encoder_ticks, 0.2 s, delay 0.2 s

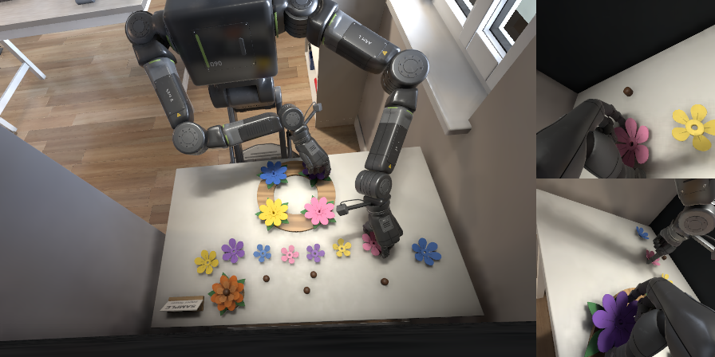R joints 58 -13 -96 88 -156 76 -113, 302 246 54, 0 -1 -100, 77 63 -1, 53, tips 15 0 125, 14 92 125, 7 43 68, -10 41 61, -22 41 55. L joints 68 53 -93 78 41 -46 71, 568 391 20, 0 0 -100, -93 -36 0, 50, tips 15 -1 124, 15 -90 125, 6 -43 74, -10 -40 66, -21 -39 60. Torso joints 311. Base. Camera 786 154 868, -49 -8 -87, 4 99 -12
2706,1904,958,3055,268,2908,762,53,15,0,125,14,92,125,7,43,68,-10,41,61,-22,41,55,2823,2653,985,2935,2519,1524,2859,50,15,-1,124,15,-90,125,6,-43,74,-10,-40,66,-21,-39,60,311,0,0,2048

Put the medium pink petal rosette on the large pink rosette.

2694,1904,943,3038,256,2887,769,38,15,4,124,15,87,126,7,43,68,-10,41,61,-21,40,56,2823,2654,985,2935,2518,1524,2859,49,15,-3,125,15,-90,125,6,-43,75,-10,-40,67,-21,-39,59,311,0,0,2048
